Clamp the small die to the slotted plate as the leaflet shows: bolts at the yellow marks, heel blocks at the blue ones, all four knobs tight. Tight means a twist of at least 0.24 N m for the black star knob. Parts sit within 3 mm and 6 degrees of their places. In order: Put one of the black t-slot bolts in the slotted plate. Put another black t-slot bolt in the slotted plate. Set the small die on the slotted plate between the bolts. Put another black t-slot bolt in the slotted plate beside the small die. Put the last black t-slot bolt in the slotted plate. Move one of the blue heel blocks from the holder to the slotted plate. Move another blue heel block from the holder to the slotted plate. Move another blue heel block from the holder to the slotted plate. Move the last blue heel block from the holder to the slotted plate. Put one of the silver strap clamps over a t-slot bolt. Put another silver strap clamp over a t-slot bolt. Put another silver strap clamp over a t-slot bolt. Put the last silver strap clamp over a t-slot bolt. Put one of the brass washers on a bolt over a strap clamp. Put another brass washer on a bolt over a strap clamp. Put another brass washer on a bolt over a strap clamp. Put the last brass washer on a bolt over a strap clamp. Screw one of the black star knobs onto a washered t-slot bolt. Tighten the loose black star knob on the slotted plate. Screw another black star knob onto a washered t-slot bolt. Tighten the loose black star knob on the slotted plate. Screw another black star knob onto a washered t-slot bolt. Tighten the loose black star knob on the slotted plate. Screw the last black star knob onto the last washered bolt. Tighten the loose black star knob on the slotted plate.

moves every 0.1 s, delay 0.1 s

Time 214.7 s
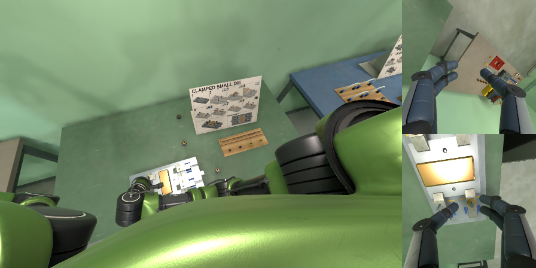C564 R445677264501600496525496403038t500472645i512527647m488527646e527652258 L301593229467592480440463429040t500529646i512472647m488472647e373622245

R570499533501513499500
R570504534500515499500
R569506534501516499500
R569507534501518499500
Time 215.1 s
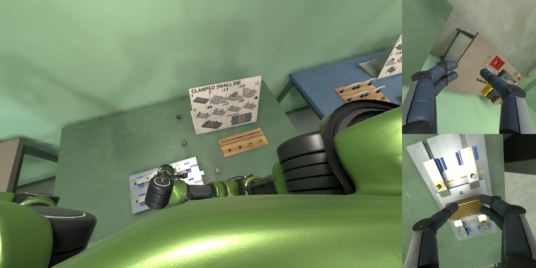C564 R468677275500600496509496401038t500472645i512527647m488527646e546655260 L300593229467592480440463429040t500529646i512472647m488472647e373622245

R569507534501521499500
R570507534501525500500
R570508534501529500500
R570508533502532499500
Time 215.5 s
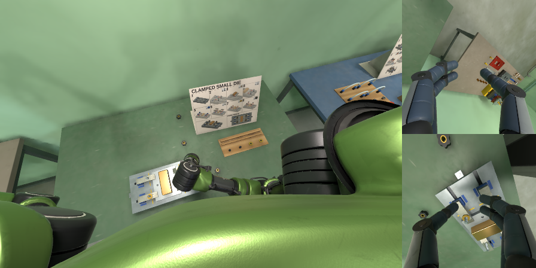C564 R492679288499600496483496402038t500472645i512527647m488527646e567653258 L300593229467592480440463429040t500529646i512472647m488472647e373622245

R570508533502535499500
R569507534502539499500
R569507534501542499500
R570508534501544498500
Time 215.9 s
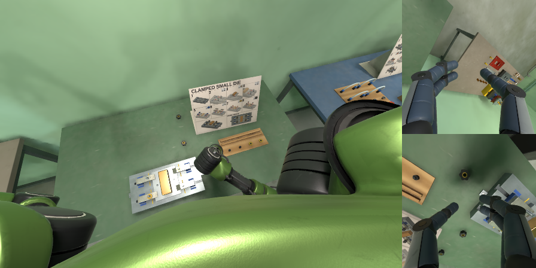C564 R516682300498600497443497418038t500472645i512527647m488527646e578649246 L300593229467592480440463429040t500529646i512472647m488472647e372622245

R570508534501544498500
R570508534501543498500
R570508535501541498500
R570508535501538498500
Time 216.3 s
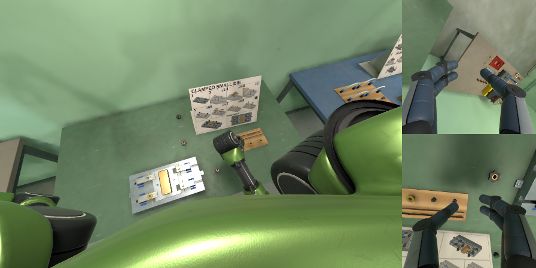C564 R540684312497600498409497458038t500472645i512527647m488527646e568648232 L300593229467592480440463429040t500529646i512472647m488472647e372622245

R570508535501535498500
R571508535501531498500
R571509535501527498500
R571510535500524498500
